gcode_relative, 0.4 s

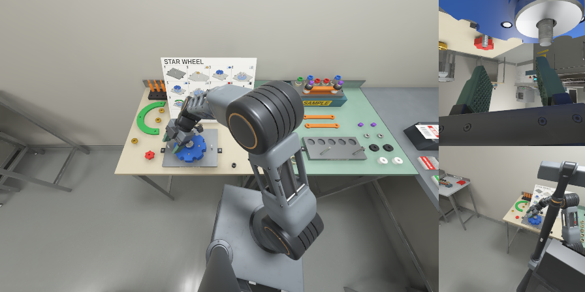R 274 440 98, -45 47 -76, -57 -80 -16, 58. Base. Head 12 60. Camera 5 181 638, 49 10 -87, 21 -98 0

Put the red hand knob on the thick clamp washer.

G91 G1 X-17.8 Y51.2 Z-17.9 A-8.0 B-15.5 C24.8 S57.6
